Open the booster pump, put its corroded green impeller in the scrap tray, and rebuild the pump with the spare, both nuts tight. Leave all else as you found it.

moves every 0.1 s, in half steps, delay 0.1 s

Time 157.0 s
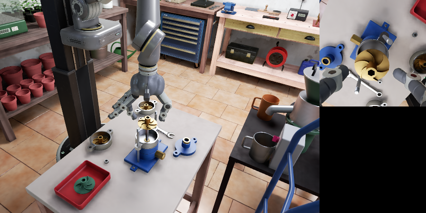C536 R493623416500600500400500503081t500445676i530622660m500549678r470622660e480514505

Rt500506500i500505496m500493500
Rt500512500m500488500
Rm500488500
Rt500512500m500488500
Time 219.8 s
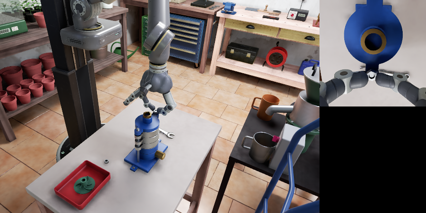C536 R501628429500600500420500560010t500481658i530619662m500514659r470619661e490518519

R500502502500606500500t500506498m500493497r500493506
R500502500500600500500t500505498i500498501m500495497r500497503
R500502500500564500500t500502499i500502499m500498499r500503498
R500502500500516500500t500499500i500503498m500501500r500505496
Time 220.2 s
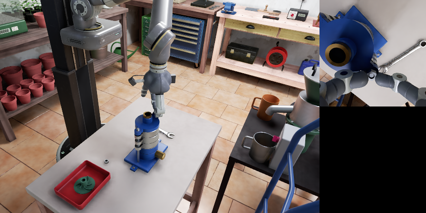C536 R501628429500600500486500599010t500481658i530616664m500514660r470615665e496527523

R498502500502460500500t500497500m500502500
R498502500502414500500t500496500m500503500
R498500500500394500500m500503500
R500498500500392500500r500501499
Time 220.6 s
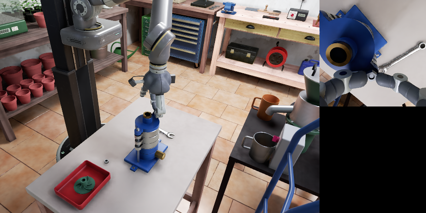C536 R501628429500600500464500593014t500479658i530617664m500516660r470619662e494525521

R500498500500392500500
R500500498500392500500t500501500i500504497m500502500r500501499
R498500498500392500500i500505496r500505496
R500498498500394500500t500502500i500508493m500500501r500507494
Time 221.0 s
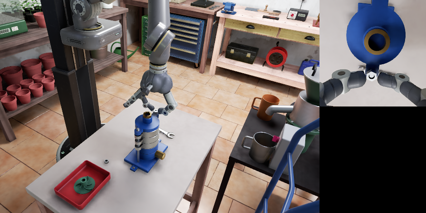C536 R501628429500600500407500536017t500477658i530616664m500518660r470618663e487515517

R500498500500394500500t500503499i500505495m500496499r500505495
R500500500500400500500t500504500i500504496m500497500r500504496
R500500500500440500500t500505500m500495500
R500500500502490498500m500496501
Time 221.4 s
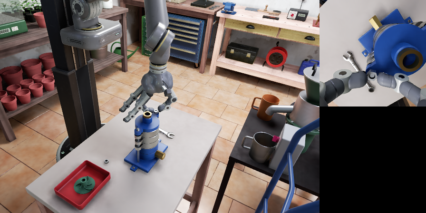C536 R501628429500600500409499458013t500480657i530620661m500516659r470623658e480508511

R500502500500546500500t500499500m500499500
R498502502500588500500t500502498i500503497m500495497r500498502
R500502502500606500500i500502498m500496497r500495504e540534528
R500502502500608500500t500504498i500501499m500495498r500494505
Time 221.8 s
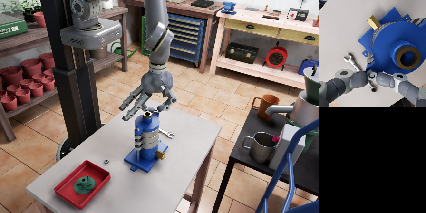C536 R501628429500600500402500482011t500481658i530620661m500515660r470624657e482510513

R500502500500608500500i500501499r500494505
R500502500500608500500t500505498i500501499m500494498r500495504
R500502500500608500500i500501499r500495504
R500502500500608500500t500506497i500501499m500493497r500495504
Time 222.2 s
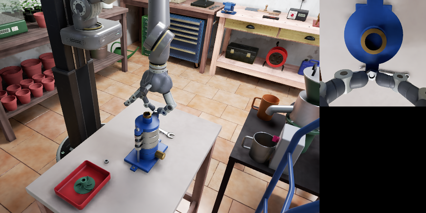C536 R501628429500600500420500559011t500481658i530617664m500514660r470618663e490518518

R500502500500606500500i500501499r500495504
R500502500500600500500t500505498m500494498r500497502
R500502500500564500500t500502499i500502499m500498499r500501499
R500502500500524500500t500499500m500501500r500503498
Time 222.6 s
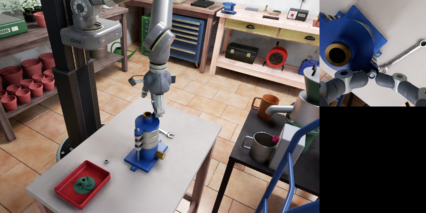C536 R501628429500600500486500599010t500481658i530613666m500514660r470612667e496527523

Rt500497500m500502500
Rt500496500m500504500
Rm500503500
Rt500499500i500502498m500503500r500503498
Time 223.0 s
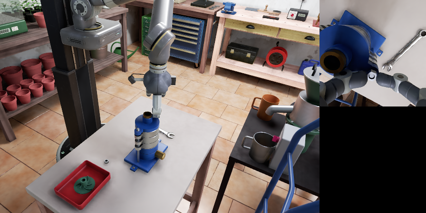C536 R501628429500600500497500600014t500479658i530616665m500516660r470615665e497529523

R498500502500494500500i500505496r500506495
R498500500500456500500t500501500i500507494r500507494
R500498500500414500500i500506495
R500498498500394500500i500503497r500505496
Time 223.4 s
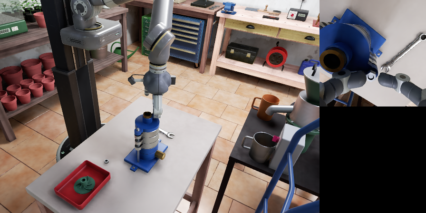C536 R501628429500600500483500599018t500478658i530621661m500519660r470619662e496527523

R498498500500392500500i500504496
R498498500500392500500r500505496
R500500500500392500500i500505496r500502498
R500500498500392500500
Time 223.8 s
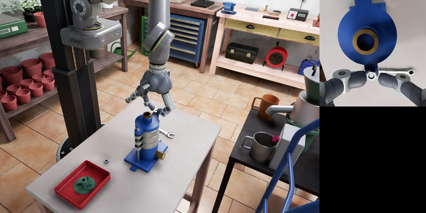C536 R501628429500600500416500554018t500478658i530621660m500519660r470624658e489517518

R500498498500392500500i500503497r500501499
R500498498500394500500t500503499m500497499r500501499
R500500498500402500500t500504500m500497500r500503497
R500500500500440500500t500505500m500496501
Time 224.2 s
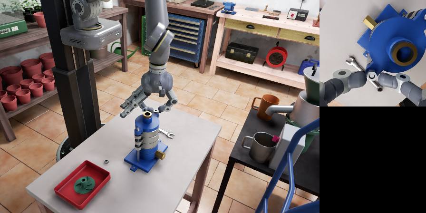C536 R501628429500600500403500475017t500479658i530624657m500519660r470622659e481510512

R500500500500490500500t500499500m500496501r500503497
R498502502500546500500m500495500
R498502502500588500500t500502498i500499501m500496497r500502498e532528524
R500502502500604500500t500504498i500496504r500501499
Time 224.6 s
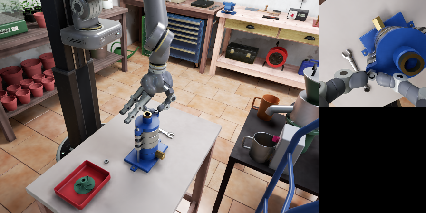C536 R500628429500600500407500464012t500480658i530624657m500515660r470621660e480509512

R502502502500608500500t500505498i500494505m500497498r500499500
R502500502500608500500
R500500502500608500500i500497502r500501499
R500502502500606500500t500505498i500496503m500495498r500502498
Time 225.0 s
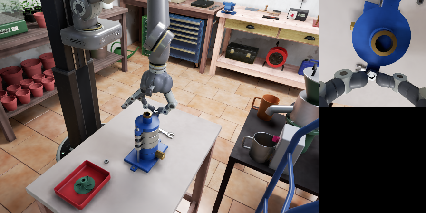C536 R501628429500600500409500542011t500481658i530619662m500515659r470617664e488516517

R500502502500606500500i500495504m500494497r500502498
R500502502500606500500t500506498i500494504m500493497
R500502500500598500500t500505498i500497502m500495498r500502498
R500502500500562500500t500501499i500501499m500498499r500503498
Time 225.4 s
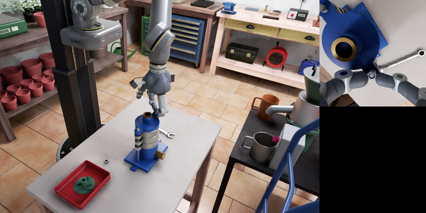C536 R501628429500600500469500595011t500481658i530614665m500514659r470613667e495525522

R500502502500516500500t500499500i500504497m500501500r500503498
R498502502500460500500t500497500m500502500
R498502500502414500500t500497500m500503500
R498500500502394500500m500503500
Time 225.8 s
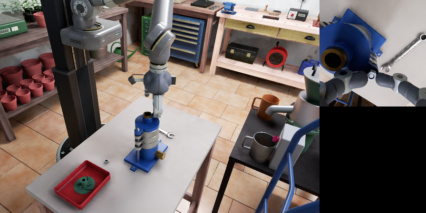C536 R501628429500600500483500599012t500480658i530615664m500515659r470615666e496527523

R500498498500390500500
R500498498500392500500
R500498500500392500500i500502499m500501500r500501499
R498500498500392500500t500501500i500505496m500501500r500505496
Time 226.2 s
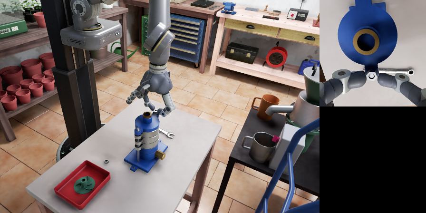C536 R501628429500600500416500555017t500478658i530616664m500518660r470615665e489518518

R498500498500394500500t500502500i500508494m500500501r500509492
R500498500500394500500t500504499i500504496m500497499r500509493e470472478
R502498500500400500500t500504500i500504497m500497500r500507494
R500500500500440498500t500505500m500495500
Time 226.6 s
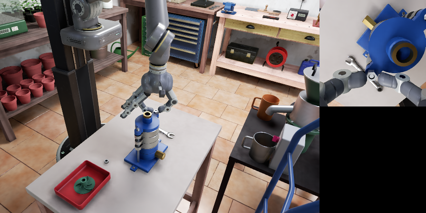C536 R501628429500600500403500475016t500479658i530623658m500518660r470620661e482510513

R500500500500490498500m500499501
R498502500500546500500t500499500m500499500
R498504502500588500500t500502498i500498502m500496497r500498501
R500502502500606500500i500497503r500497503
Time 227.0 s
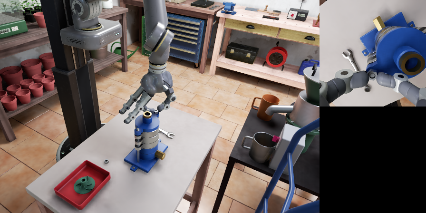C536 R501628429500600500407500464012t500481658i530625657m500516660r470625657e480509512

R500502500500608500500t500504498i500496503m500495498r500497503
R500502500500608500500i500497503r500494505
R500502500500608500500i500497502m500495498r500496503
R500502500502608500500t500505498i500495504m500494498
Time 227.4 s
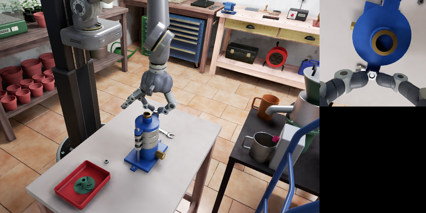C536 R501628429500600500409500542011t500481658i530620661m500515659r470621660e488516517

R500502500502606500500i500495504m500493497r500501499
R498502500500606500500t500506497i500494505
R498502502500600502500t500505498i500496502m500494498r500503498e530550522
R498502502500564502500t500502499i500500499m500498499r500501499
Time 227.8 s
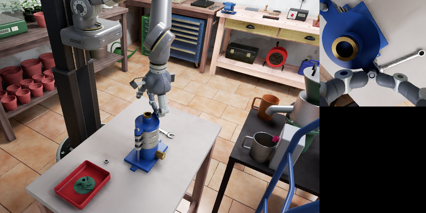C536 R501628429501600500468500595011t500481658i530616665m500515660r470614666e494525522

R498502500500518500500t500499500i500504497m500501500
R498502500500460500500t500498500m500503500
R498502500500414500500t500497500m500503500
R498500500500396500500
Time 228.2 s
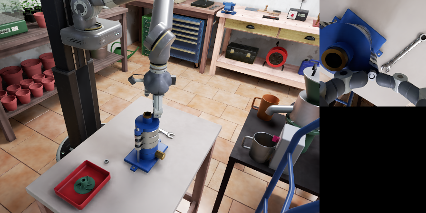C536 R501628429500600500482500598012t500480658i530618663m500515659r470611668e496528523

R498498500500392500500m500502500
R500498500500392500500i500503497r500507495
R500500500500392500500
R500500498500392500500t500501500i500504496r500510492
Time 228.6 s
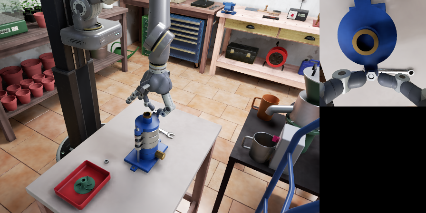C536 R501628429500600500416500555017t500478658i530618663m500518660r470611668e489518518

R500498498502394500500i500505496r500511491
R500498498502394500500t500503499i500502498m500497499r500507494
R500500498500400500500t500504500i500503498m500497501r500507494
R500500500500440500500t500505500m500496501
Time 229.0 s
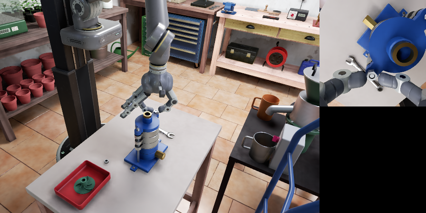C536 R501628429500600500403500475016t500479658i530624658m500518660r470621660e482510512

R500500502500490500500t500499500m500496501
R498502502500546500500t500501499i500499501m500497498r500501499
R498502502500588500500t500502498i500497502m500496497r500498502
R500502502500604500500t500504498i500496503m500495497r500497503
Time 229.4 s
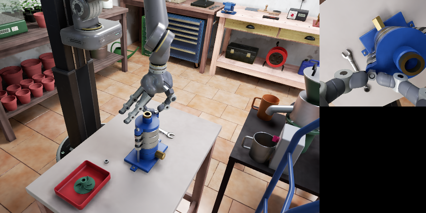C536 R500628429500600500407500464012t500480658i530625657m500515660r470625657e481509512

R500502502500608500500i500495504r500496503
R500502500500608500500t500504499i500494505r500497503e538540528
R500502500500608500500t500504499i500494505r500497503
R500502500500606500500i500494505m500496498r500494504
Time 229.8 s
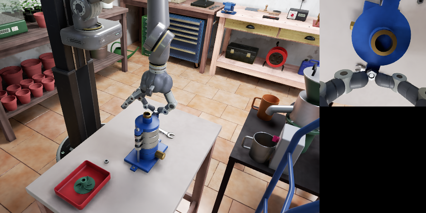C536 R501628429500600500409500542010t500481657i530619661m500514659r470620661e488516517

R500502500500606500500t500505498i500495504m500495498r500497503
R500502500500606500500t500506498i500496503m500493497
R500502500500600502500t500504498i500498501m500495498r500503498
R498502500500564502500t500501499i500501499m500498499r500502499
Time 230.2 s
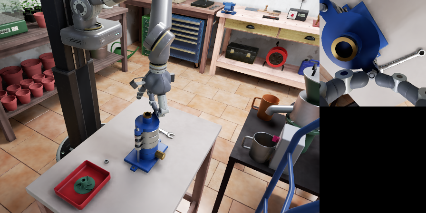C536 R501628429501600500468500595009t500482658i530613666m500514659r470614666e495525522

R498502500500524500500t500499500i500503498m500501500
Rt500497500m500502500
Rt500496500m500504500
Rt500497500m500503500
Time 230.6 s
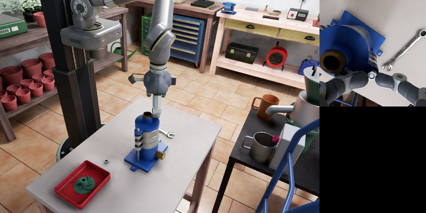C536 R501628429500600500497500600011t500481658i530615665m500514659r470614666e497529523

Rt500499500i500504497m500503500r500505496
R500500502500492500500i500506495r500507495
R500500500500454500500i500507494m500502501r500506495
R498500500500414500500i500506495r500506495
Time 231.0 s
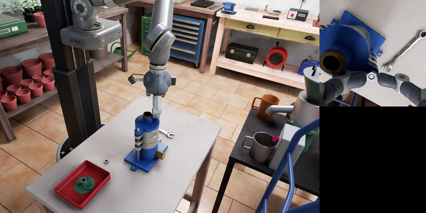C536 R501628429500600500495500600017t500478658i530618663m500518659r470616664e497529523

R498498498500396500500r500506495
R498498500500392500500i500502498
R500498500500392500500
R500500500500392500500r500501499
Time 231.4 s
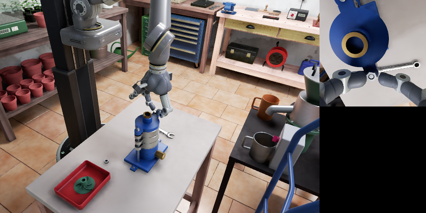C536 R501628429500600500429500571018t500478658i530624658m500519660r470623658e491520519

R500500498500392500500i500504496
R500500498500394500500i500504496r500501499
R500498498500394500500t500502499i500503497m500496498r500500499
R500498498500400500500t500503500i500504497m500497500r500502498
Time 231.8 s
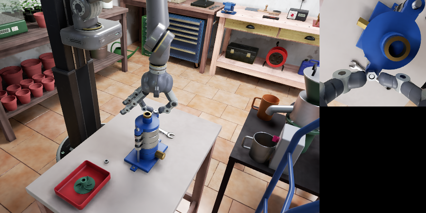C536 R501629429500600500400500496018t500478658i530621660m500519660r470623659e484512514

R500498500500440500500t500505500m500495500
R500500502500490500500m500496501
R500502502500546500500t500504500m500495500
R500502502502588500500t500500499m500497498
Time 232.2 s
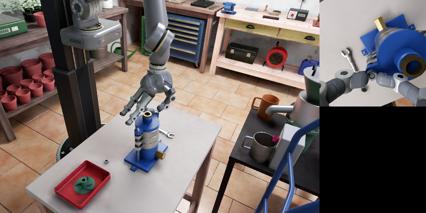C536 R501628429500600500412500452010t500482658i530624658m500515660r470622660e479508511

R500502502502606500500t500505497i500496504m500490495r500499500e538536526
R500504502500608500500t500506496i500493506m500489493r500496503
R500502502498608500500t500508496i500493506m500488494r500495504
R500502502500608500500i500492506r500497502
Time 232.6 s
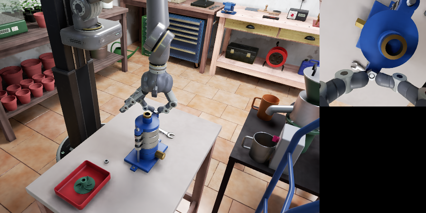C536 R501628429500600500403500522010t500481658i530621660m500514660r470618663e486515516

R500502502500608500500t500509495i500493505m500487493r500499501
R500502502500608500500i500493505m500486493
R500502502500608500500t500510495i500492505r500501499
R500502500500600500500t500508496i500495503m500489494
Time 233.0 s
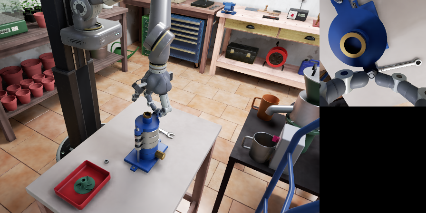C536 R501628429500600500450500586009t500481658i530613666m500513660r470612667e493523521

R500502500500564500500t500503499i500501499m500496498r500499501
R500502500500518500500t500499500i500505497m500501500
R498502500502460500500t500497500m500502500r500499501
R498502500502414500500t500496500m500504500
